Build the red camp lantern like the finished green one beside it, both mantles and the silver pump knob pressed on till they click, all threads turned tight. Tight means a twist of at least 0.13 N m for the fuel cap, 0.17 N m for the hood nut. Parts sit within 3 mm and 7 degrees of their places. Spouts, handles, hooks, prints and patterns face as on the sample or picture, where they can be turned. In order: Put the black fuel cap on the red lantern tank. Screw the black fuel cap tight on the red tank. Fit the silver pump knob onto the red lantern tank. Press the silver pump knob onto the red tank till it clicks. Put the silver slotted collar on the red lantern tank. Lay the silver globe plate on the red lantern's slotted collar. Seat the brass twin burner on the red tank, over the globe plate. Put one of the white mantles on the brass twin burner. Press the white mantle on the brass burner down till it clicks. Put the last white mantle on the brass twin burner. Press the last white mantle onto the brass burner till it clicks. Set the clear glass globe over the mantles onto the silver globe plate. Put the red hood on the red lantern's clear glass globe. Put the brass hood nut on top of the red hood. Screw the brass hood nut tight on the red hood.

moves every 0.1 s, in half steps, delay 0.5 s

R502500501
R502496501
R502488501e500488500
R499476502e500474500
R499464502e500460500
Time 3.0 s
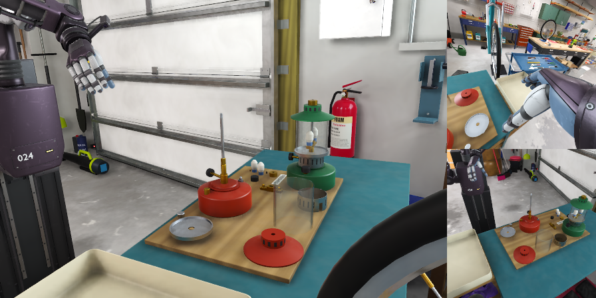C516 R433517447547588499512492401081t513490603i518589604m503590605r489590602l476588586e356464433

R501454503e500456500
R502444501e498454499
R502444501e498456499
R502450501e498456499
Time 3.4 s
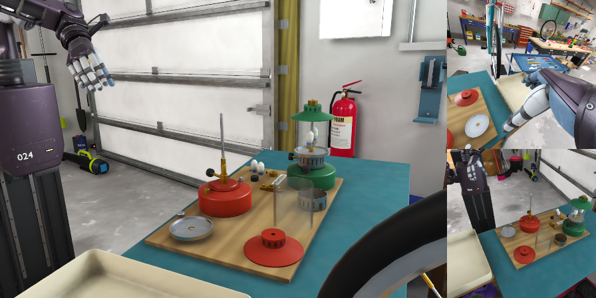C516 R433513447547588499512492401081t513490603i518589604m503590605r489590602l476588586e356461433

R501458503e500456500
R501460503e500456500
R502458501e500456500
R500456500e500456500
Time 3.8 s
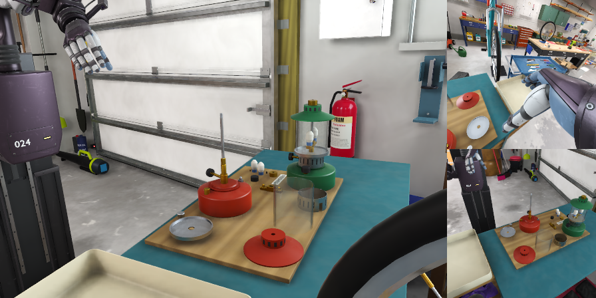C516 R433504447547588499512492401081t513490603i518589604m503590605r489590602l476588586e356452433

R500454500e500456500
R501456503e500456500
R501458503e500456500
R502458501e500456500
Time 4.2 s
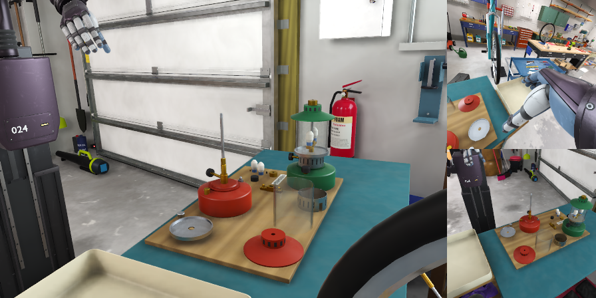C516 R433495447547588499512492401081t513490603i518589604m503590605r489590602l476588586e356443433

R502458501e500456500
R502458501e500456500
R501458503e500456500
R501460503e500456500
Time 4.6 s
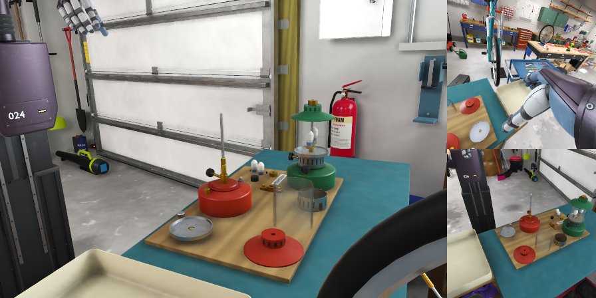C516 R433486447547588499512492401081t513490603i518589604m503590605r489590602l476588586e356434433

R502468501e502458501
R502480501e502468501
hold
hold
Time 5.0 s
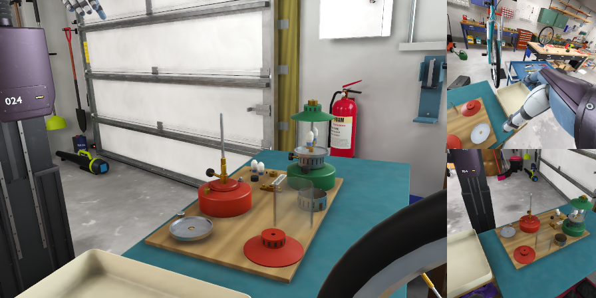C516 R433477447547588499512492401081t513490603i518589604m503590605r489590602l476588586e356425433

hold
R500498500
hold
hold
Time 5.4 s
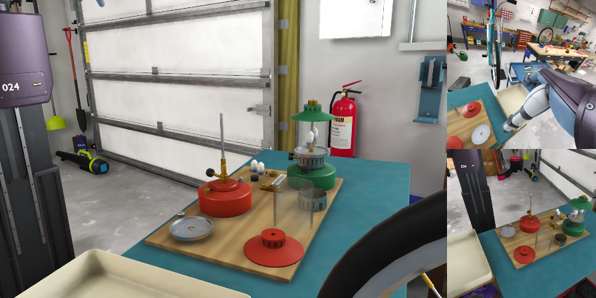C516 R433473447547588499512492401081t513490603i518589604m503590605r489590602l476588586e356419433

R501512498511504502500
R503528492528510504500
R502552482551520510500
R499570473571530513500
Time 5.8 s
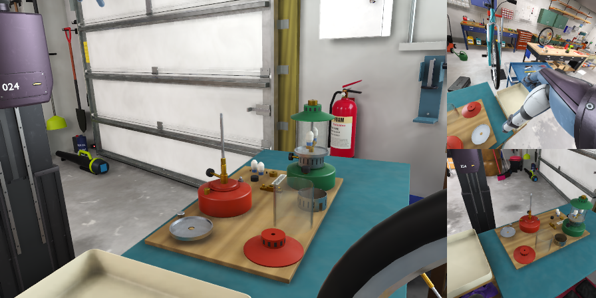C516 R433473447547588499512492401081t513490603i518589604m503590605r489590602l476588586e356419433

R495580475580536516500
R490582482584540517500e514558399
R488578492582544520500e510562408
R488572500581546522500
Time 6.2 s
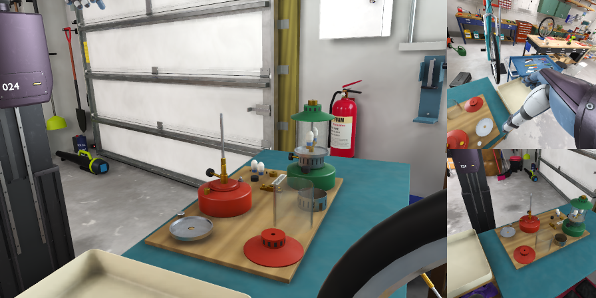C516 R433480445544588516502517402081t513490603i518589604m503590605r489590602l476588586e358422426

R490566505577548524500
R489560510575548528500
R491554513575550532500
R494548513572552533500
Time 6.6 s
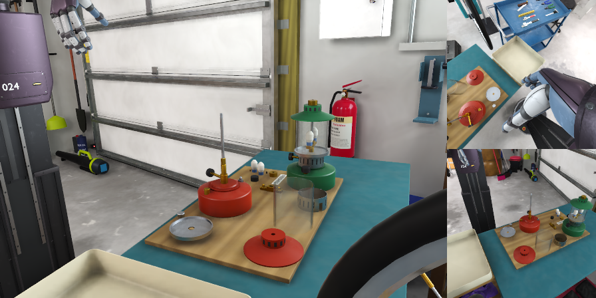C516 R431496443545573552471567431081t513490603i518589604m503590605r489590602l476588586e361433406

R497542512570552536500e491578448
R497538512569552538500e487578454
R498534511566552541500e484580459
R499532509567554544500e482586462
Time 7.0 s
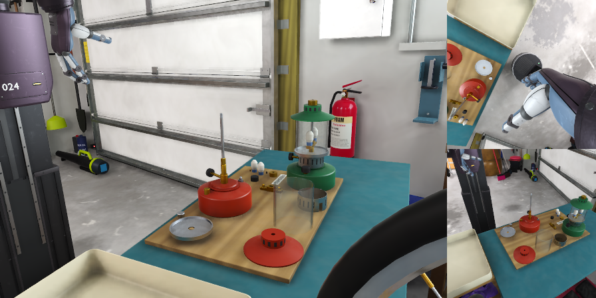C516 R430507445554549568441580489081t513490603i518589604m503590605r489590602l476588586e362449390

R501530506563552546500e476580467
R503528502564550549500e479580474
R506528499563548550500
R505528496561548552500
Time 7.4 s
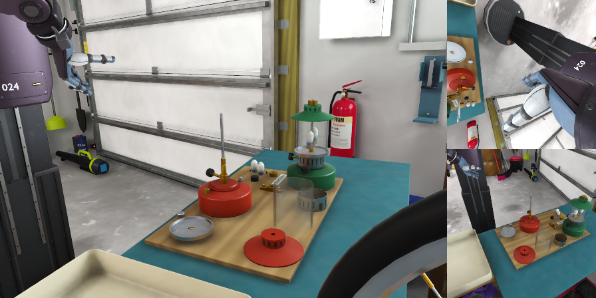C516 R430514446569534564429552548081t513490603i518589604m503590605r489590602l476588586e360465381

R504530493559546555500
R505532492563544558500
R505532492563542558500
R505532489562540559500
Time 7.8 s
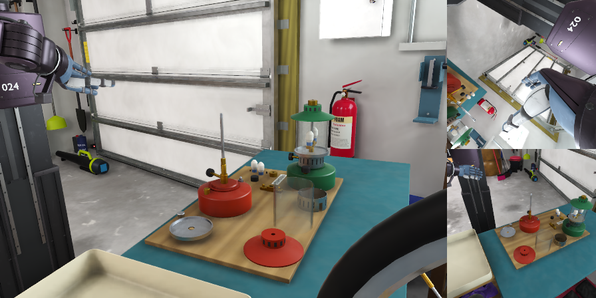C516 R431520445578533552445499583081t513490603i518589604m503590605r489590602l476588586e356482375

R503536488560540561500
R503544485559540563500
R502560482555544562500
R505576474545550563500
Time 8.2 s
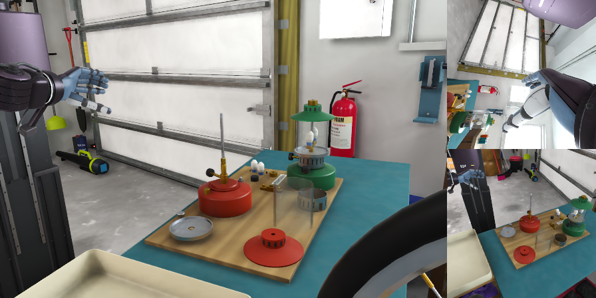C516 R432527443578544545484445582081t513490603i518589604m503590605r489590602l476588586e349497373

R502578475535548559500
R496568476529544550500
R495556475528542545500
R493552471529546543500
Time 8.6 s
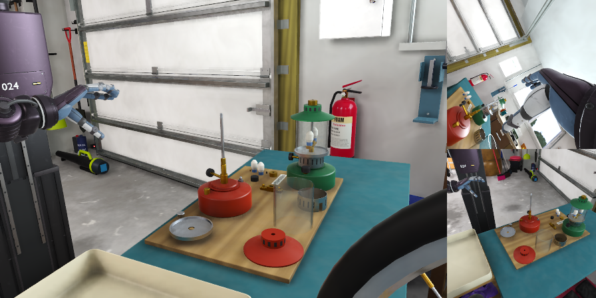C516 R432536439569557545528422556081t513490603i518589604m503590605r489590602l476588586e342511375

R488552468536550547500
R478552471546550554500
R470550483554546557500
R463546498557540559500
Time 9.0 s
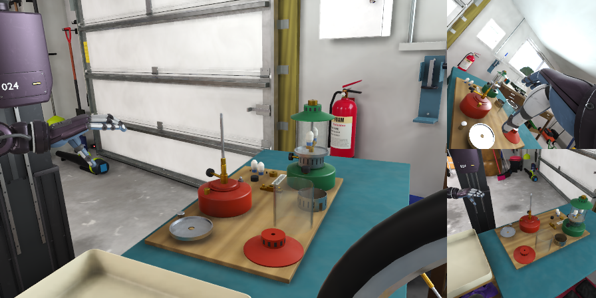C516 R431552433557572540573433517081t513490603i518589604m503590605r489590602l476588586e330531383

R465538506550530552500
R470526509540520541500
R481514507522512524500
R492506505510506511500
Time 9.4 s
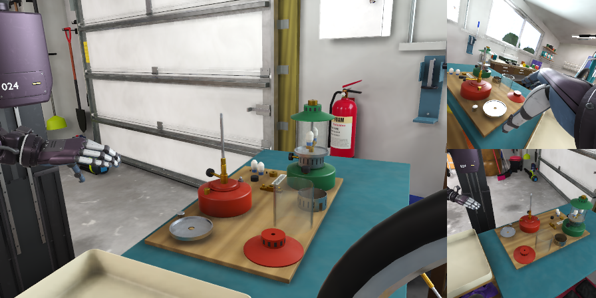C516 R425563428542576549591468472081t513490603i518589604m503590605r489590602l476588586e322546396

hold
hold
R502500501
hold
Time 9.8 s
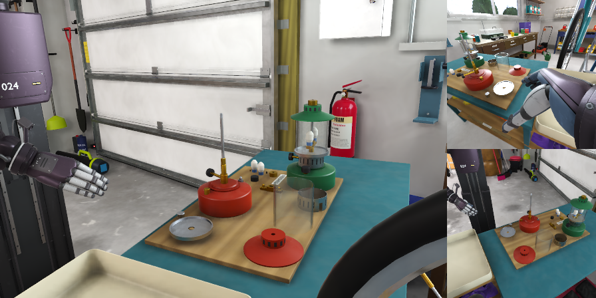C516 R419567430531572562590498456081t513490603i518589604m503590605r489590602l476588586e319548399

hold
B500504501
B501511502
B501518503
B501524504
B501531505
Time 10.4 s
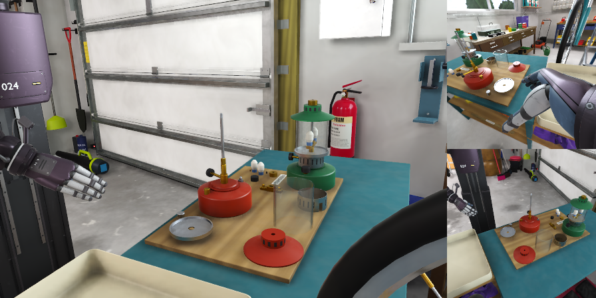C516 R419568430531572563590500456081t513490603i518589604m503590605r489590602l476588586e319548399

B502537506
B502542507
B502547508
B502553509
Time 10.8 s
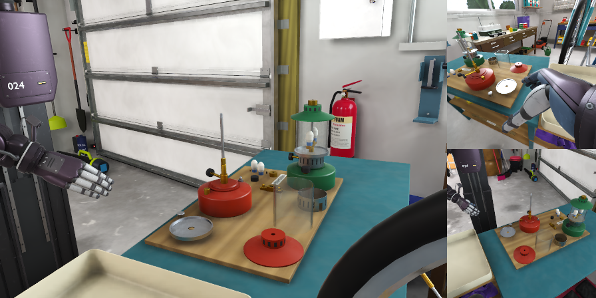C516 R424568435531572563590500456081t513490603i518589604m503590605r489590602l476588586e325549404

B503558510
B503561510
B503564510
B502567511
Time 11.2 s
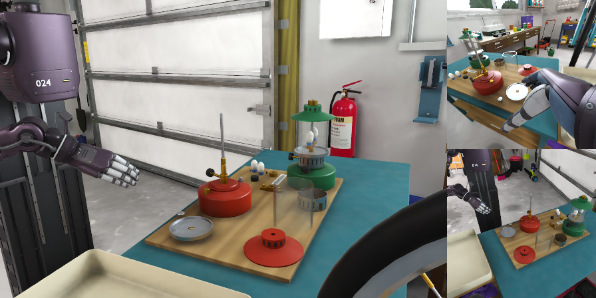C516 R437568450529572563591500458081t513490603i518589604m503590605r489590602l476588586e339548417

B502570512
B503572512
B503573512
B503574513
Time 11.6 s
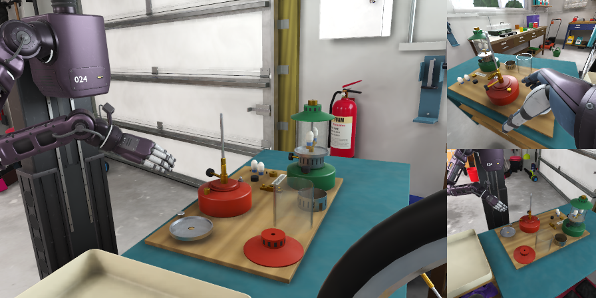C516 R456568473527572564592500461081t513490603i518589604m503590605r489590602l476588586e358548436

B503573513
B503572512
B503572511
B503569511
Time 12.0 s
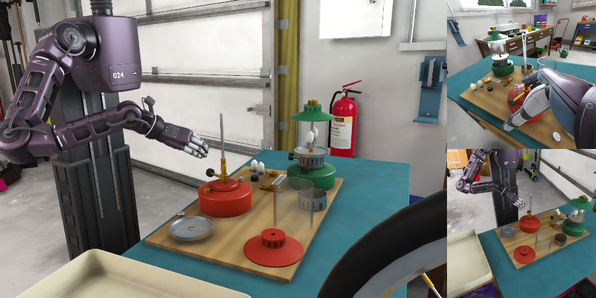C516 R477568500525572565593500464081t513490603i518589604m503590605r489590602l476588586e381548460

B503567512
B503564511
B503561510
B502556509
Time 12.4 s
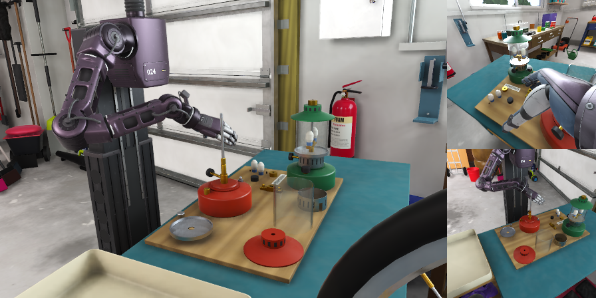C516 R500568531522572566595500468081t513490603i518589604m503590605r489590602l476588586e402548484

B502551509
B502547508
B502541507
B502535506
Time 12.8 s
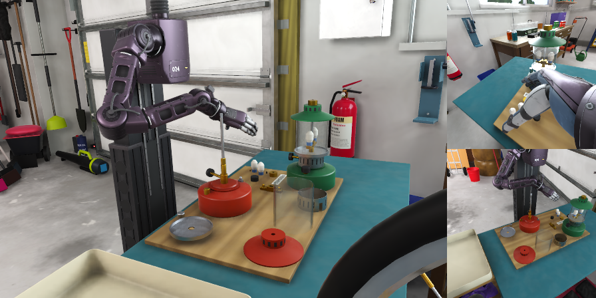C516 R517568557520572567596500471081t513490603i518589604m503590605r489590602l476588586e421548507

B501529505
B501522504
B501516502
B501510501
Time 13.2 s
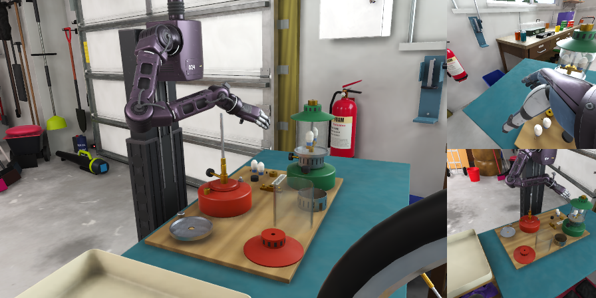C516 R528568575519572567596500474081t513490603i518589604m503590605r489590602l476588586e434548524

hold
hold
hold
hold
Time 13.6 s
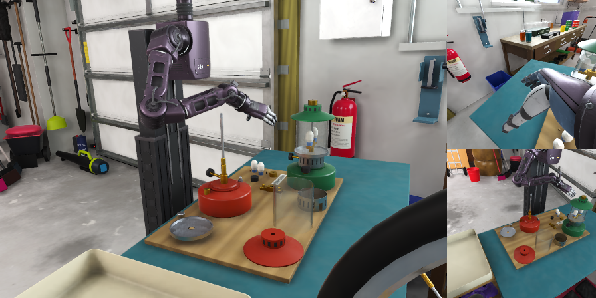C516 R533568584518572567597500475081t513490603i518589604m503590605r489590602l476588586e441548533

hold
hold
hold
hold
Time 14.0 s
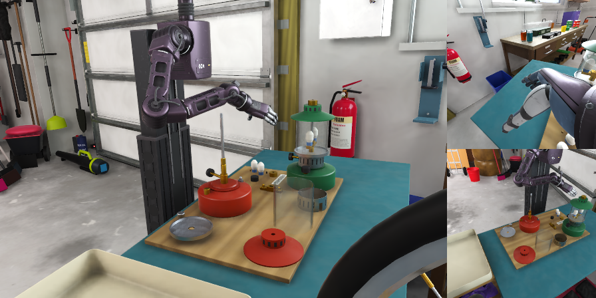C516 R533568583518572567597500475081t513490603i518589604m503590605r489590602l476588586e441548534

R499506490493500503500
R495516478485498505500
R491532456475496505500
R486546438470496506500
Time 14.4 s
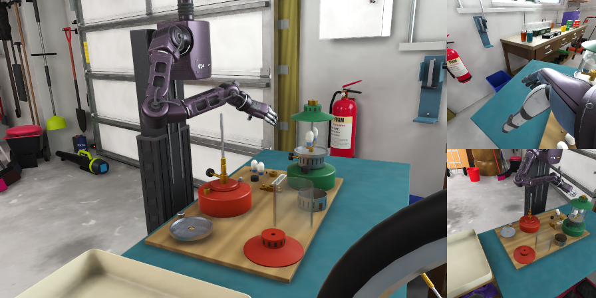C516 R533568584518572567597500475081t513490603i518589604m503590605r489590602l476588586e442548534

R483554427464496508500
R482556426463494509500
R481558423463494509500
R481560423464494508500
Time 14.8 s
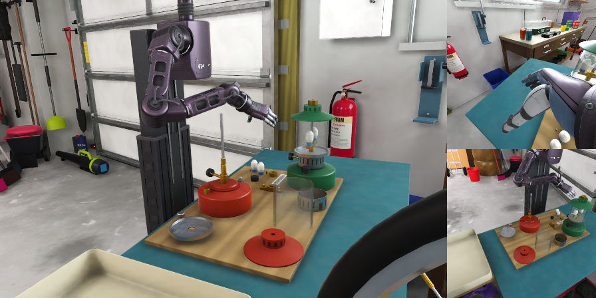C516 R532573577515580558597500476081t513490603i518589604m503590605r489590602l476588586e441546532

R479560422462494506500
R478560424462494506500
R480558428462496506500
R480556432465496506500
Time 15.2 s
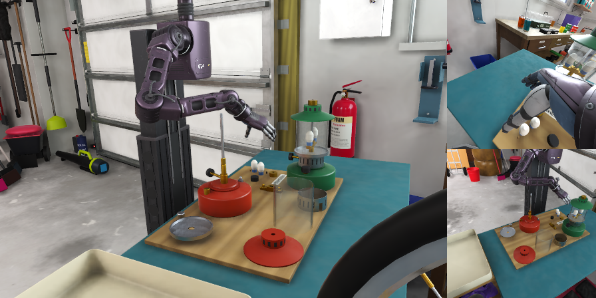C516 R527585560508593537598500480081t513490603i518589604m503590605r489590602l476588586e438541527

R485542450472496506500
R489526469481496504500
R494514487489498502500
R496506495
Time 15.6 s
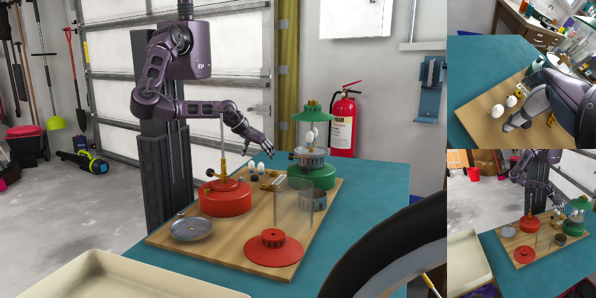C516 R523597544502599512599500484081t513490603i518589604m503590605r489590602l476588586e435539526

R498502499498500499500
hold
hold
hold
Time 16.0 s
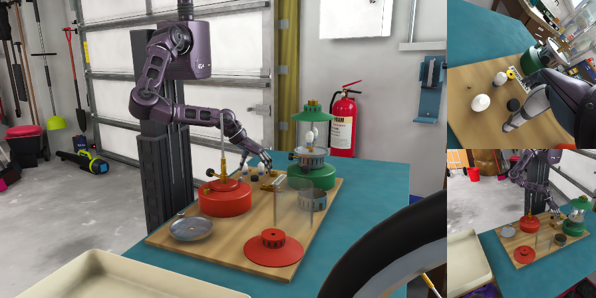C516 R520602537500600501599500486081t513490603i518589604m503590605r489590602l476588586e435539527

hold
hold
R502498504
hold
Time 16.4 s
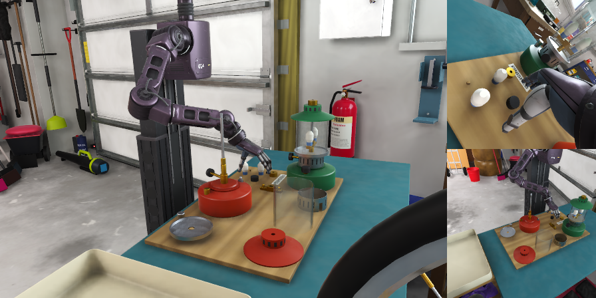C516 R520603537500600500599500486081t513490603i518589604m503590605r489590602l476588586e434539527

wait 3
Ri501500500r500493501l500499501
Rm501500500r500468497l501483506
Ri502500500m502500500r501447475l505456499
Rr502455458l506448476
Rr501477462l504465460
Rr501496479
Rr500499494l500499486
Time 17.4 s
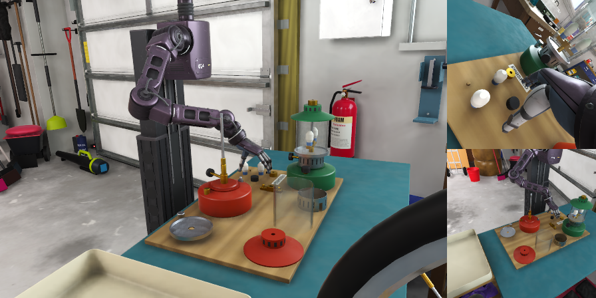C516 R520602537500600501599500486081t513490603i518589604m503590605r489585603l476587586e434539527

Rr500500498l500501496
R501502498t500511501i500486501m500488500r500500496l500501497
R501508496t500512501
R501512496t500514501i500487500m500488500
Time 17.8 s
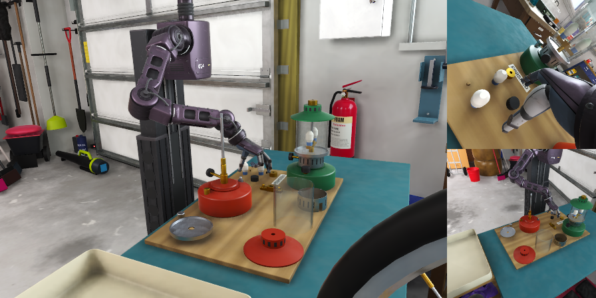C516 R520602537500600501599500486081t513489603i520589604m505590605r491533561l482532555e434539527

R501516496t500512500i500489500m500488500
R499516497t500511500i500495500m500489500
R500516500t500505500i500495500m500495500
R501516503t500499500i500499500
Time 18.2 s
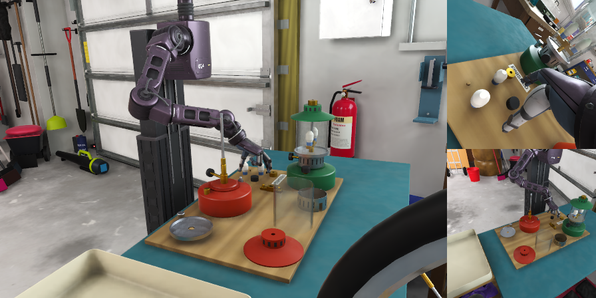C516 R520603537500600500599500486074t513495604i520581606m505583605r491533557l482533551e434539527

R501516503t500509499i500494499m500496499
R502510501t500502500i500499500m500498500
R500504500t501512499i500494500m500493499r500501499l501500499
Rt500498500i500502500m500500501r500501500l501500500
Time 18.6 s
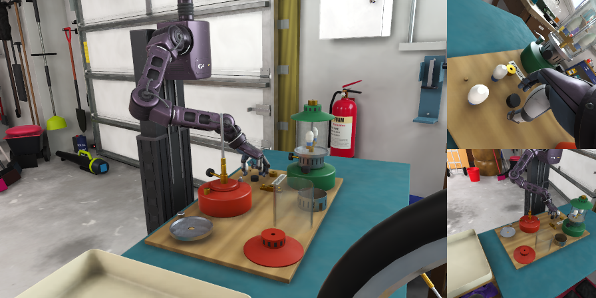C516 R520606536500600501599500486046t513510605i520569605m505569605r491533555l482533550e435540528

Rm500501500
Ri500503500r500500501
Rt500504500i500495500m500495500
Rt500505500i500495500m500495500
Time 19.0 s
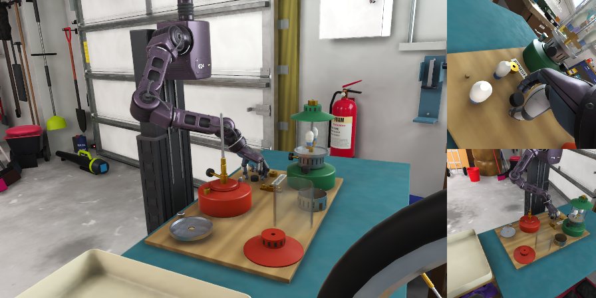C516 R520609536500600501599500486038t513515604i520565605m505566605r491534555l482533550e435541528

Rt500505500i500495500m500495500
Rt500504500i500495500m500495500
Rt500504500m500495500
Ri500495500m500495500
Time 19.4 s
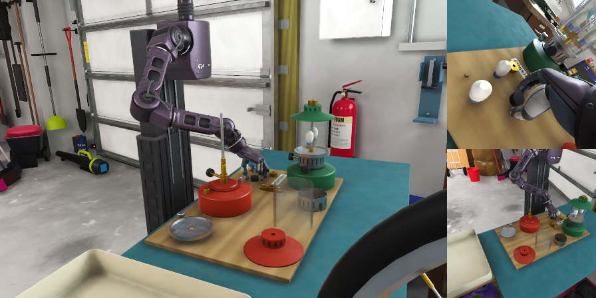C516 R520609536500600501599500486039t513514604i520565605m505565605r491534556l482533550e435541528

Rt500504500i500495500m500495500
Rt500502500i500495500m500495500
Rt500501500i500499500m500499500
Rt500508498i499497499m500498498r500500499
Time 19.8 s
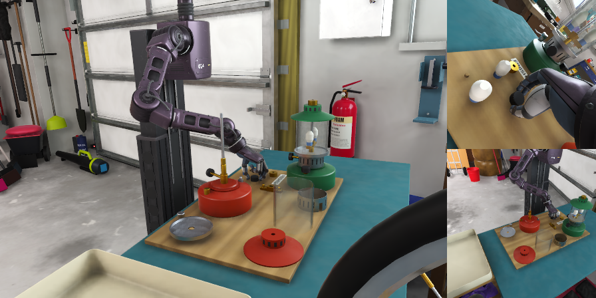C516 R520609536500600501599500486026t513520604i520559605m505558605r491534556l482533550e435541528

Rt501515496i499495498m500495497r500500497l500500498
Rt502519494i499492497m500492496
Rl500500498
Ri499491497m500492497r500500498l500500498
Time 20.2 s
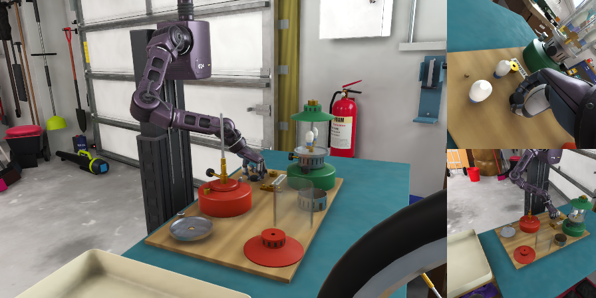C516 R520609536500600501599500486022t513520605i520555606m505554606r491534556l482533550e435541528

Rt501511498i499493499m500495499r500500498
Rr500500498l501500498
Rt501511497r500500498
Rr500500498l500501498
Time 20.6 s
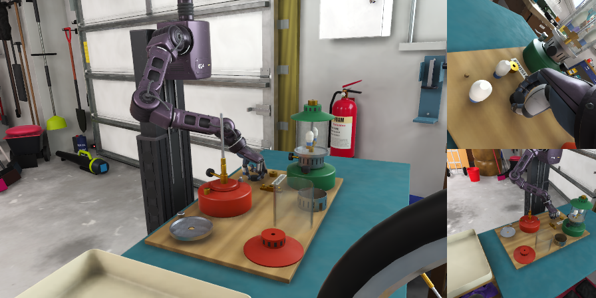C516 R520609536500600501599500486019t513523604i520555605m505554604r492534553l482533548e435541528

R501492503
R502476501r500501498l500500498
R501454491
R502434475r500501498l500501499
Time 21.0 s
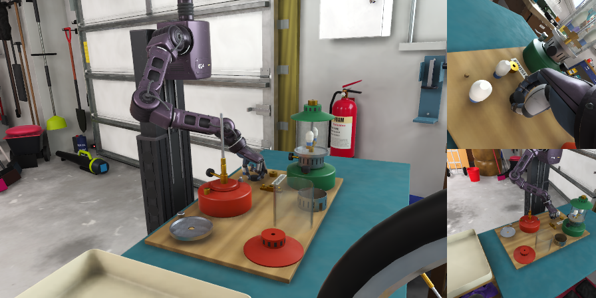C516 R520609536500600501599500486019t513523604i520555605m506554605r492534551l482533546e435541528

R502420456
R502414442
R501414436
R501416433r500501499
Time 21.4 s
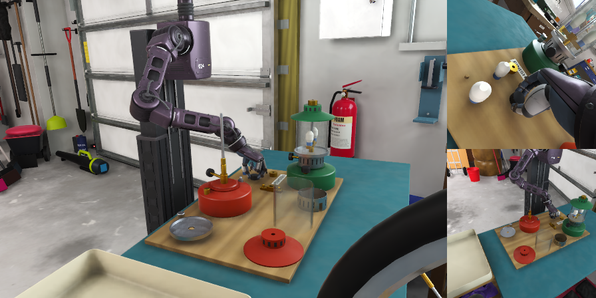C516 R520604535500600500599500486019t513523604i520555606m506554605r492534549l482534544e435539527

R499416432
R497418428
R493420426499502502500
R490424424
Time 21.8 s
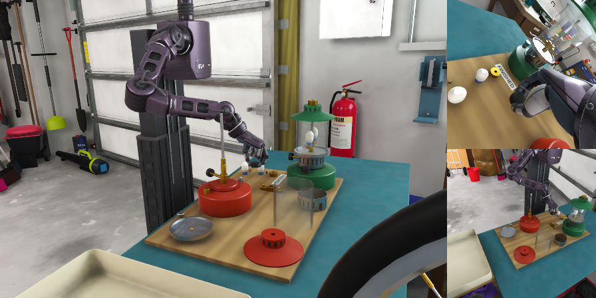C516 R521590526500600500599500486019t513523604i520555606m506554605r492535548l482535543e433527519

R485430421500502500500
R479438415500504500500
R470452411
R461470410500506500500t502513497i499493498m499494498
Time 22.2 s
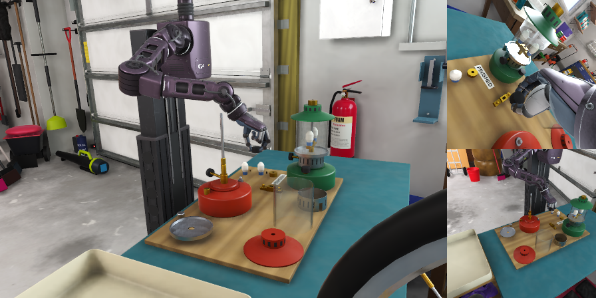C516 R520573511500600500599500486019t513523604i520555606m506554605r492536547l482535543e431515515

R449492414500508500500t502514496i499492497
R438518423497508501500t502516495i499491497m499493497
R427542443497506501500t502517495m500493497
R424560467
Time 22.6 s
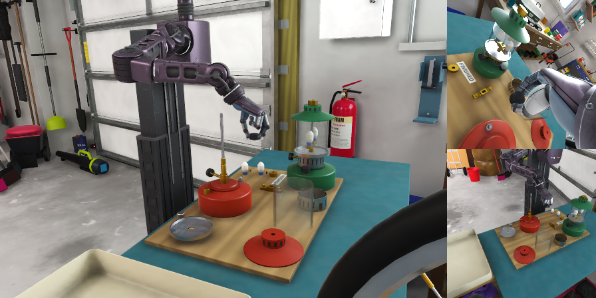C516 R516559494500600501599500484019t513523604i520555606m506554605r492536547l482535543e429508513

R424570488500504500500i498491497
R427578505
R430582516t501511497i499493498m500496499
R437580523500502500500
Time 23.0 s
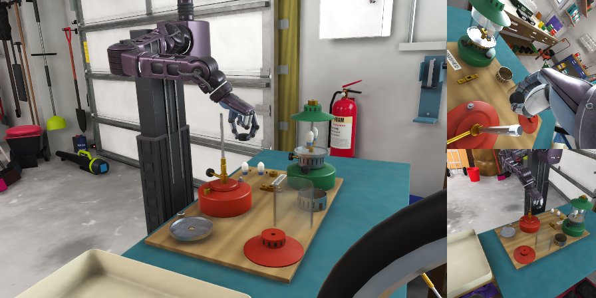C516 R503561476500600500598500479019t513523604i520555605m505553605r492536547l482535543e425504514

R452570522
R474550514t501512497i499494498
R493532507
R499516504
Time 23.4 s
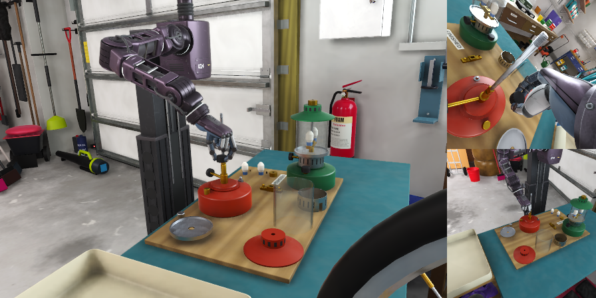C516 R488576475500600500597500477019t513523604i520555605m505554605r492536547l482535543e420501515

R501506503
hold
hold
hold
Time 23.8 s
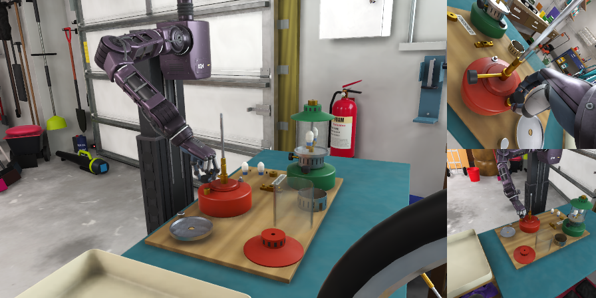C516 R481588478501600500597499477019t513523604i520555605m505554605r492536547l482535543e419503516

R503500502
R506504502
R506506502
R504508501
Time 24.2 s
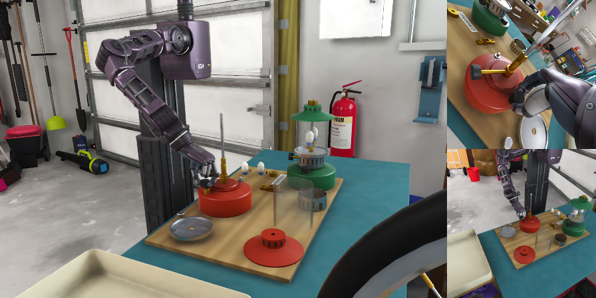C516 R481589478500600500597500477019t513523604i520555605m505554605r492536547l482535543e419504516

R502508501
R502510501
R501510503
R502498501t502515496i499492498m499495498
Rt502516495m499494498
